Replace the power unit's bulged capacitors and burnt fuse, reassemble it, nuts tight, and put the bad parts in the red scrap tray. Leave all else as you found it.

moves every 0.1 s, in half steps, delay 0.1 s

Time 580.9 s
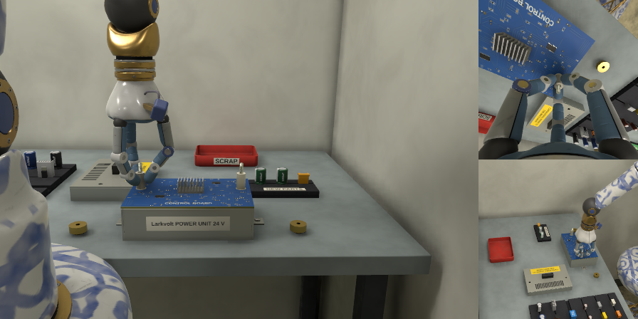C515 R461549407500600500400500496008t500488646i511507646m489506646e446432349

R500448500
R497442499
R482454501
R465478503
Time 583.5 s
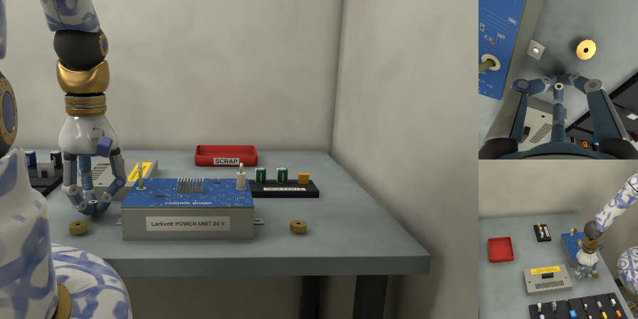C515 R441563409500600500400500496008t500489646i511506646m490506646e438436359

Rt500504498i494496497m505497497
Rt500501500i499500500m501500500
Rt500499500i501500500m499500500
Rt500499500i501501500m499501500
Rt500498499i502501499m498501499
Rt500497500i502501500m498501500
Rt500493500i505503500m495503500
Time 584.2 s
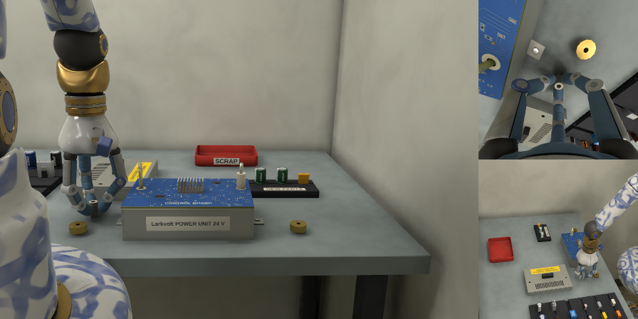C515 R441563409500600500400500496013t500486646i513508646m488507646e438436359

hold
hold
Rm498501500
R500494500
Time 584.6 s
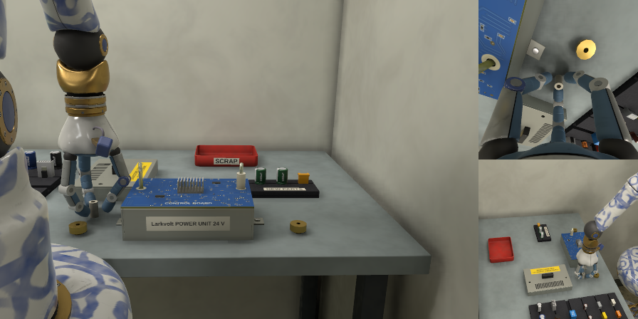C515 R441563409500600500400500496024t500480646i517510646m483510646e438436359

R500484500
R502464499
R507440501
R518422499
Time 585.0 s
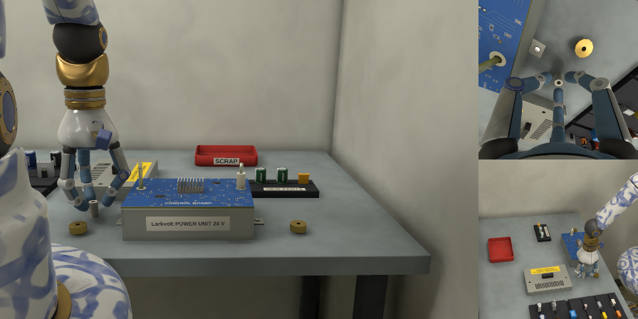C515 R441559409500600500400500496025t500479646i518510647m482510646e439435356

R534416499
R553422500
R569434500
R582448500
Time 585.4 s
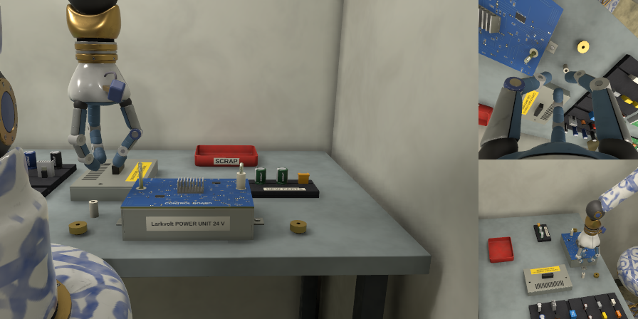C515 R448542409500600500400500496025t500479646i518510647m482510646e443430344

R591462499
R596476499
R598488500
R600498499
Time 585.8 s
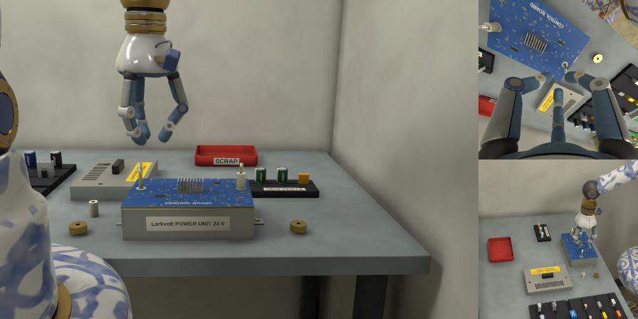C515 R467533409499600500400499496025t500479646i518510647m482510646e448429341

R598508500
R596518499
R590528498
R575536499e520520544
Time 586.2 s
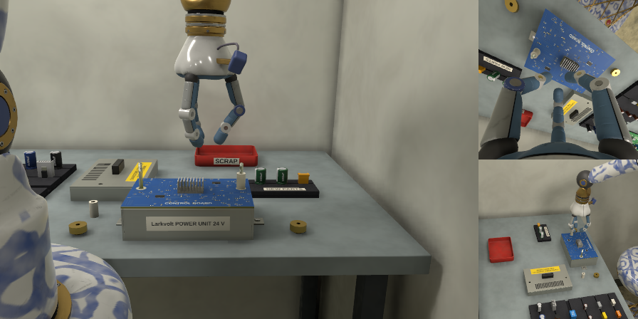C515 R489534409499600500400499496025t500479646i518510647m482510646e453432348

R548538500
R523530501
R508514498
hold
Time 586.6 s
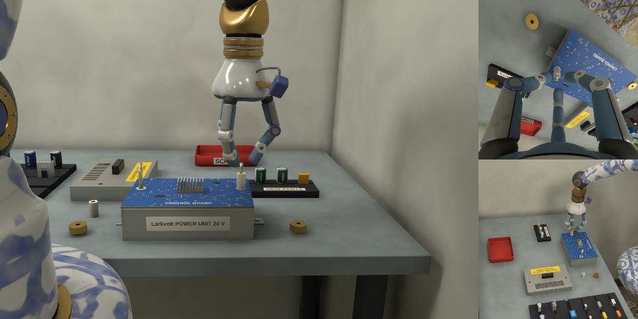C515 R501542409499600500400499496025t500479646i518510647m482510646e457436356

hold
hold
hold
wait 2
R499510503
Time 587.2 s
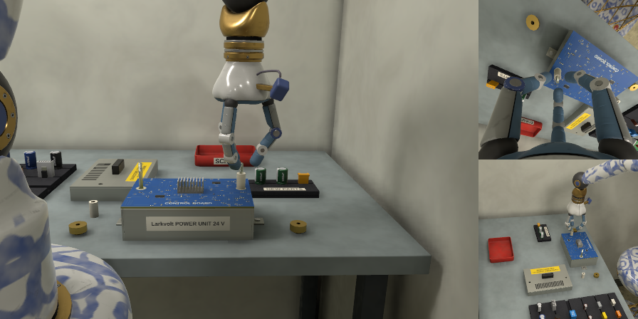C515 R501542408500600500400500496025t500479646i518510647m482510646e457436356

R500520504
R500526504
R499526503
R500520500
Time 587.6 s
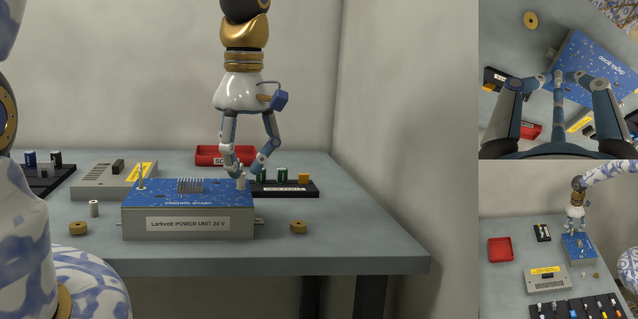C515 R501546409500600500400500496025t500479646i518510647m482510646e457437358

R500514500
R500508500
hold
hold
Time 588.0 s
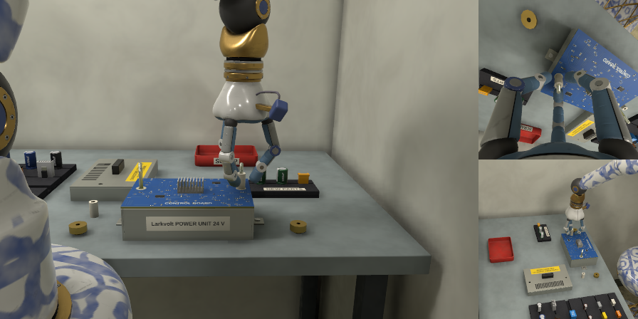C515 R501549409500600500400500496025t500479646i518510647m482510646e458438360

hold
Rt500504500i496498500m503498500
hold
Rt500504500i496497500
Rt500504500i496497500m503498500
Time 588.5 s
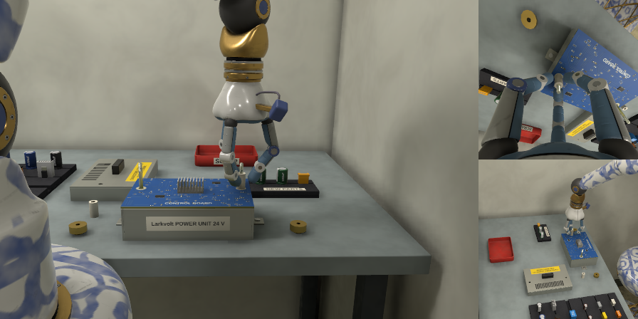C515 R501549409500600500400500496019t500483646i515509647m485509646e458438360

Rt500504500i496497500m503498500
Rt500504500i495498500m503498500
Rt500504500i495498500m503498500
Rt500499500i500500499m503498500
Rt500502499i496498498m502499499
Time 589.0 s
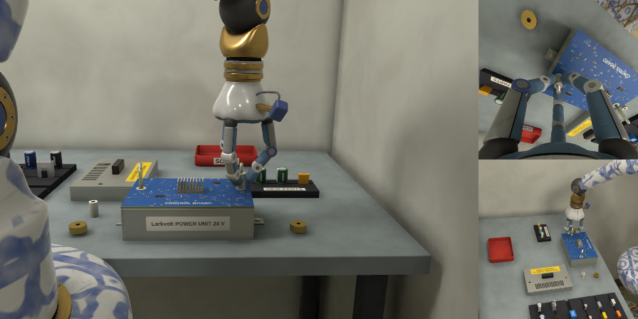C515 R501549409500600500400500496011t500487647i511506648m488507647e458438360

Rt500506497i492495495m506497496
Rt500507497i490495495m507496496
hold
hold
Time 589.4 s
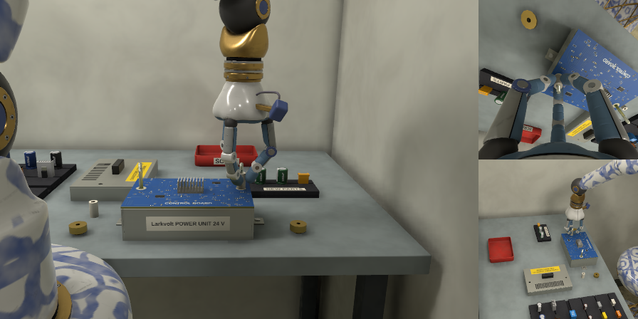C515 R501549409500600500400500496009t500488646i511506647m488506646e458438360

Ri492495496
hold
hold
R500488500
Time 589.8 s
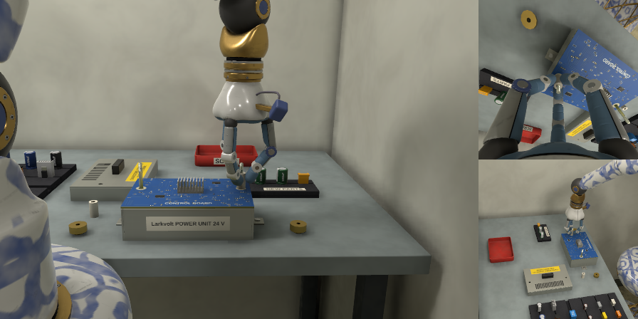C515 R501549409500600500400500496009t500488646i511506647m489506646e458438360

R500472500
R500454500
R500442500
R507448501
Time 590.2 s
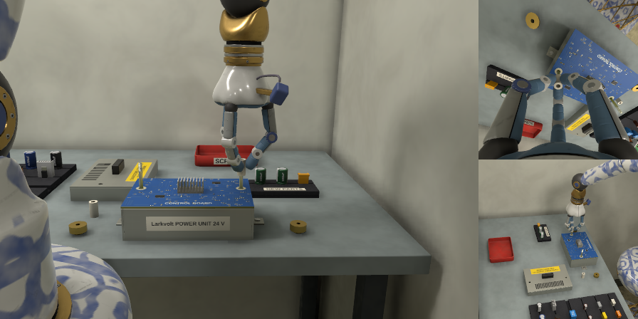C515 R501542409500600500400500496009t500488646i511505647m488506646e457436357

R523468503t500507497i491495495m507496496
R546500509t500506497i492496496m506497497
R566532511
R571558513
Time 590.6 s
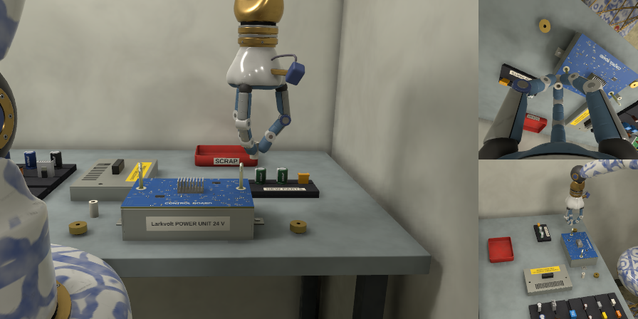C515 R508538410500600500400500496009t500488646i510506647m488507646e458436356

R564578512i491495495m507496496
R546582509t500507497i490495495m508495496e536542551
R528574505i489494494m509494495
R513560502t500508496m510494494
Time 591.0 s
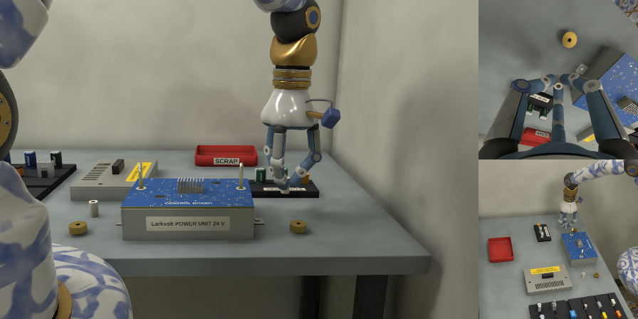C515 R520554413499600499400499496009t500488646i510506647m488507646e468445368

R504544500
R499528498t500507497i491495495m509496496
Rt500505498i492496496m507497497
hold
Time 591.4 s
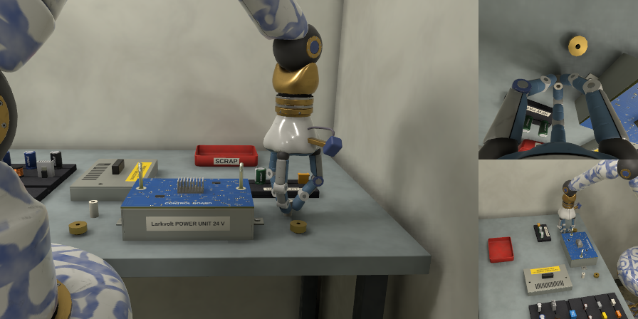C515 R521562413500600500400500496009t500488646i510506647m488507646e471450373

hold
hold
R500502500
R500506500
R500508500
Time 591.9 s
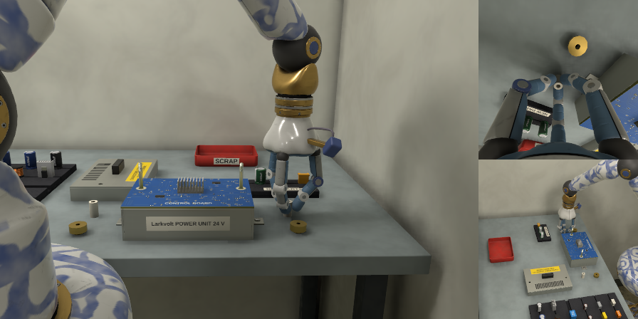C515 R521562413500600500400500496009t500488646i510506647m488507646e471450373

R500498500t500506497m508496496
Ri492495496
hold
hold
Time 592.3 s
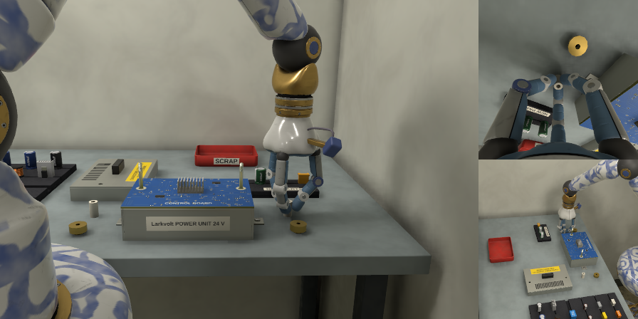C515 R521562413500600500400500496009t500488646i510506647m488507646e471450372

hold
hold
Rt500503499i495498498m504498498
Rt500499500i499500500m500499500
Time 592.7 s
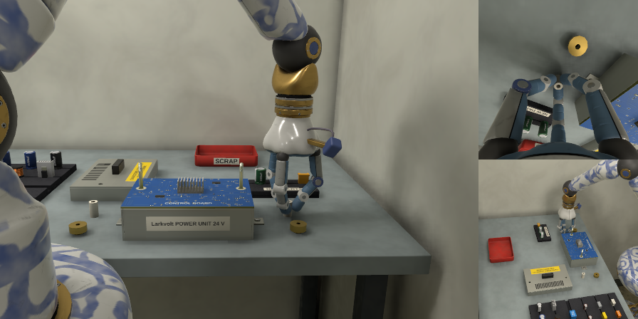C515 R521562413500600500400500496009t500488646i510505647m488507646e471450372

Ri501500500m499500500
Rt500499500i502501500m499501500
Rt500498500m498502500
Rt500497500i502502500m498502500
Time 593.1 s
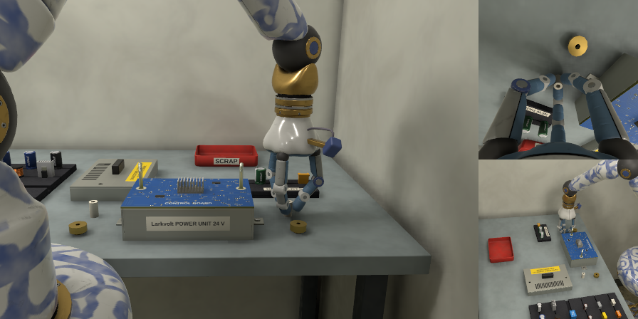C515 R521562413500600500400500496012t500486647i512506647m487507646e471450372

Rt500492500i508505500m493504500
Rt500487500i512507500m488507500
Rt500487500i513508500m488507501
Rt500491500m492504501
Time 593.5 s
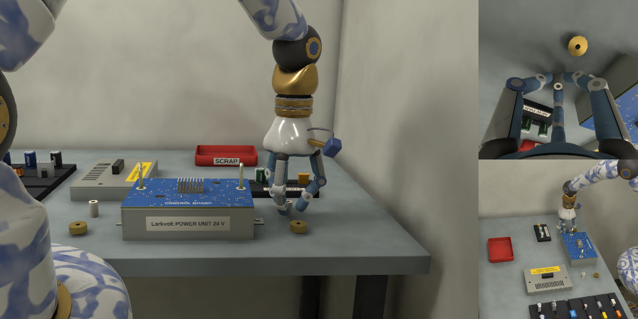C515 R521562413500600500400500496027t500478647i518510647m481511646e471450373

Rm497502500
hold
hold
hold
R500494500
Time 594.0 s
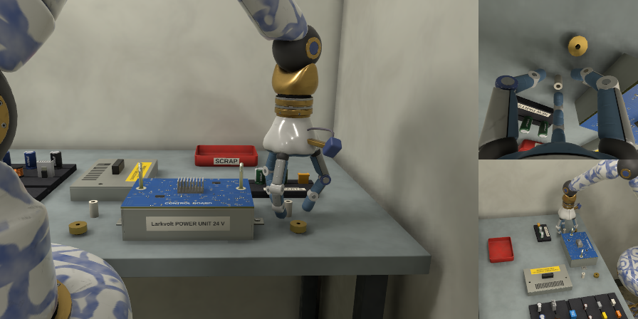C515 R521562413500600500400500496046t500469647i527516647m474516647e471450372

R500482500
R497460499500514500500
R493434499500542500500
R483418498500562500500
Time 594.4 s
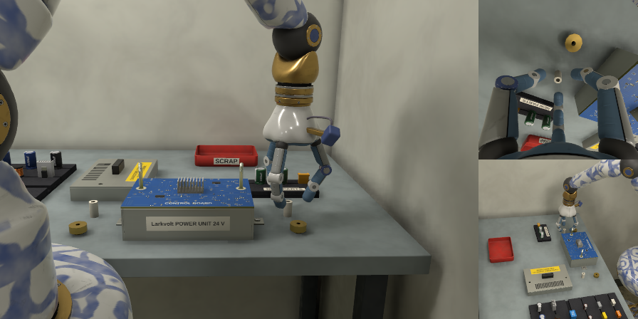C515 R520556413500600500400500505046t500469647i527516647m474516647e470448371

R468412495500574500500
R445420492500578500500
R424436487498578501500
R412462485498578501500e437470457
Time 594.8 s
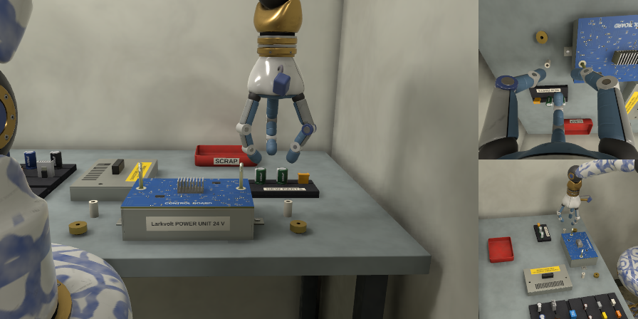C515 R511538411501600501418500557046t500469647i527516647m474516647e459440363

R403486486500578500500e443474459
R400508485500578500500
R406526484499578503500
R424536487499568503500
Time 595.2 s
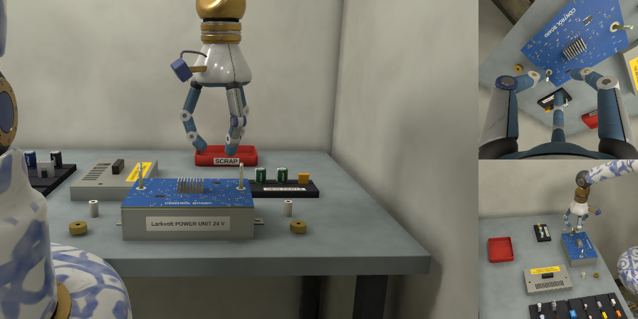C515 R490537408501600501464500593046t500469647i527516647m474516647e447433353

R449538492498550501500
R475528496500530500500
R490514499500512500500
hold
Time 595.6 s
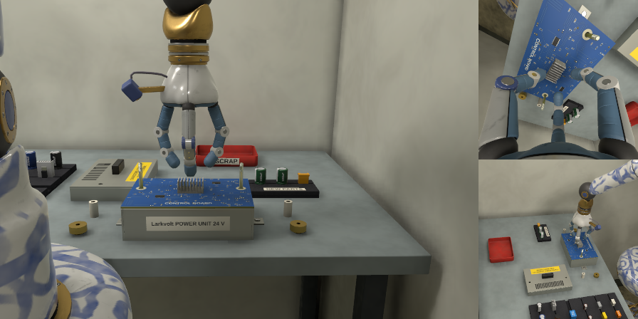C515 R481544406501600500496500600046t500469647i527516647m474516647e443433352

hold
R502498499501500502500
hold
R500500500
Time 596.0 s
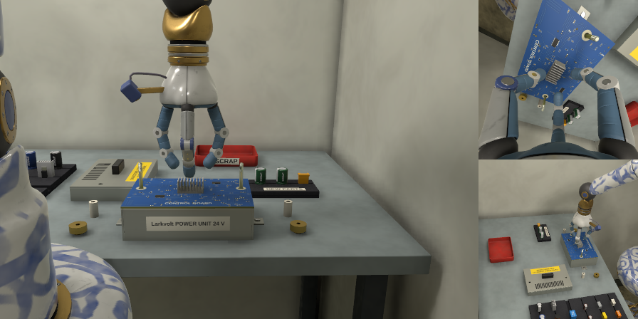C515 R481544406500600500496500600046t500469647i527516647m474516647e443433352

hold
hold
hold
R498510501
R499520503
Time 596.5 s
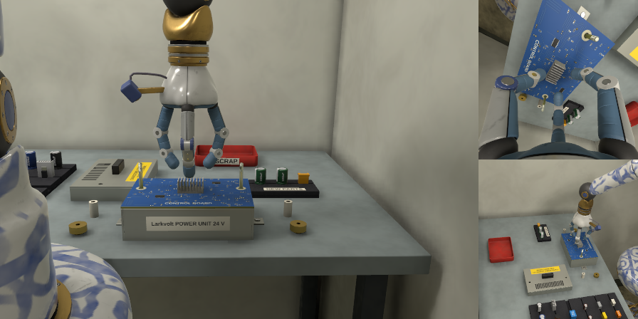C515 R481544406500600500496500600046t500469647i527516647m474516647e443433353

R499526503
R500528500
R500522500
R500514500
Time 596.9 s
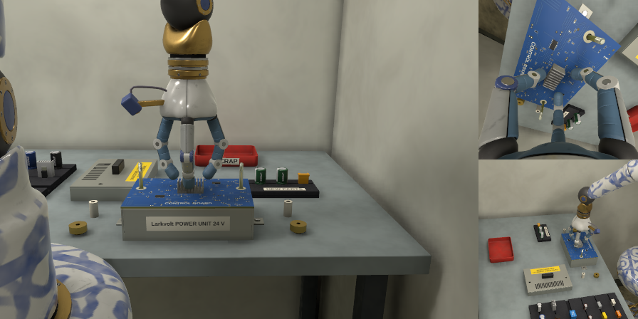C515 R480549407500600500496500600046t500469647i527516647m474516647e443435357

R500508500
hold
hold
Rt500503500i497498500m502498500
Rt500509500i492495500m507496500
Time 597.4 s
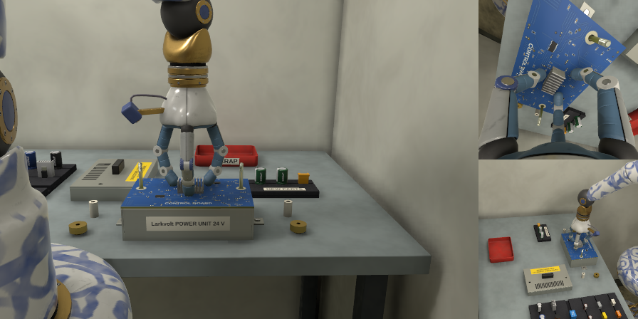C515 R480551407500600500496500600046t500469647i527516647m474516647e443435358

Rt500512500i489493500m510494500
Rt500502499i497498499m503498499
Rt500504497i494497496m505497497
Rt500509495i490494493m509494494
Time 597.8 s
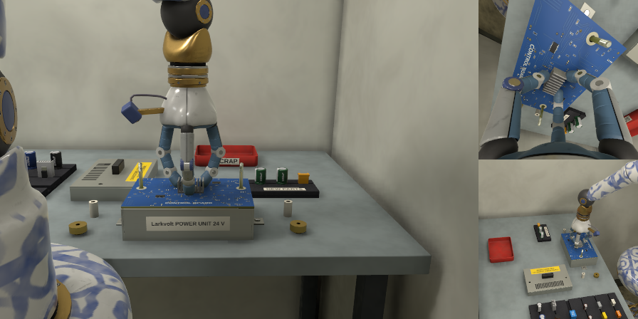C515 R480551406500600500496500600030t500476648i519511647m481511647e443435358

Rt500512495i488493493m512493494
R500498500t500514495i490493495m511493495
Ri494493497m507494497
Rt500514494i496493498m503494498
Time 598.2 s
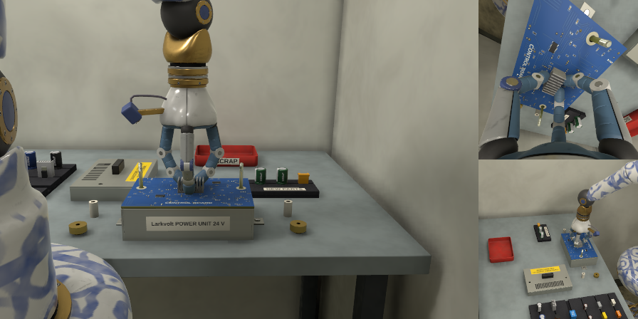C515 R480551407500600500496500600020t500476646i512509642m488509643e443435358

Rt500514494m502493498
Ri497492498
R500496500
R500488500i497491497m502492498
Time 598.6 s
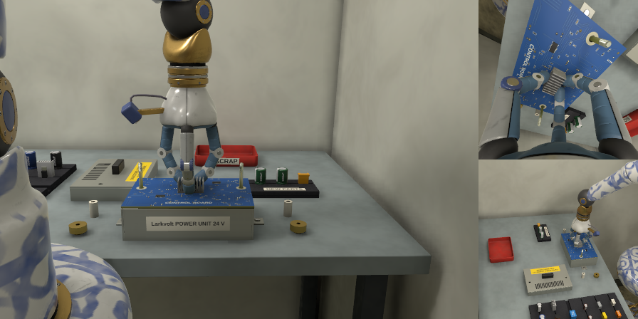C515 R480551407500600500496500600020t500476646i511509643m488509643e443435358

R500478500
R502466499
R500454500i498491497m501491497
R500450500
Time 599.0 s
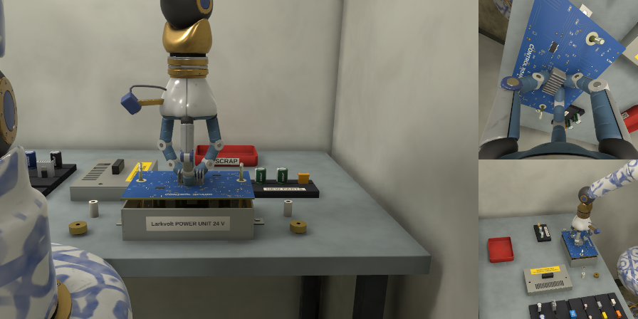C515 R481547406500600500496500600020t500476646i511509643m488509643e443434355

R501450502500504500500
R499446514500528500500i499491498m500492498e492496486
R499440531498556501500
R500448557500574500500
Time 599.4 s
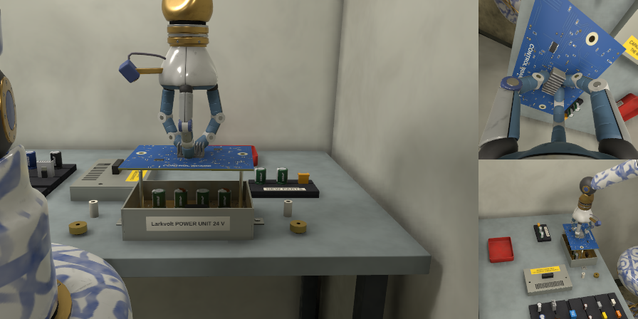C515 R481536408500600501505499600020t500476646i512509643m488509643e443431348

R504464580500582500500i500490498
R502486593500584500500
R503508595500586500500m499491499
R502530590502586499500
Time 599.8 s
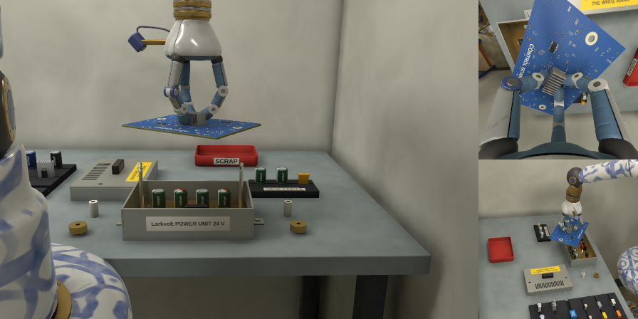C515 R481527424500600499560500580020t500476646i512508644m488509643e438437361

R503548583502586499500e480570587
R502564570502586499500e482574579
R503578558503580498500t500515493i501490498m498491498e487570567
R503588542504550500500e497560552
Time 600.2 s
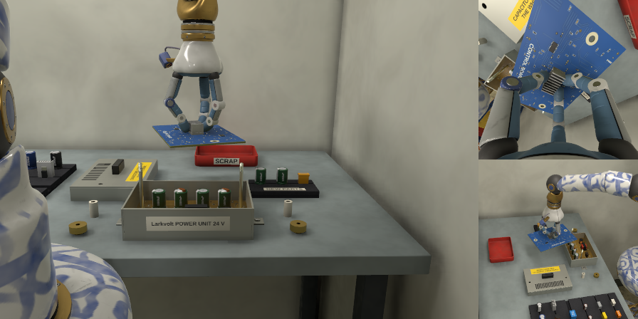C515 R481537442500600498596500526020t500476646i512508644m488508644e434453380

R502590529503518501500
R502580515
R501564506
R502548499502500499500
